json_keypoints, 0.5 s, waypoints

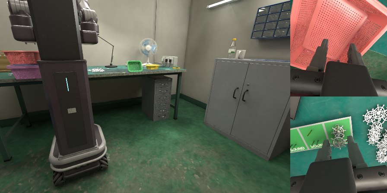R 496 -93 812, 0 0 -100, -2 -100 0, 36. L 328 241 1013, -1 0 -100, 19 -98 0, 43. Base. Camera -1107 -64 963, 84 -43 -32, -45 -89 2
{"right": {"points": [496.8, -92.8, 932.1, 497.1, -64.9, 812.1, 495.8, -120.8, 812.1]}, "left": {"points": [328.8, 241.6, 1133.2, 333.6, 210.3, 1013.2, 321.6, 272.2, 1013.1]}, "base": [0.0, 0.0, 0.000]}

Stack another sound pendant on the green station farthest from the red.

{"right": {"points": [500.8, -95.3, 927.7, 501.1, -69.8, 807.7, 499.9, -120.9, 807.7]}, "left": {"points": [328.9, 241.6, 1133.2, 333.7, 210.3, 1013.2, 321.7, 272.2, 1013.1]}, "base": [0.1, 0.0, 0.000]}
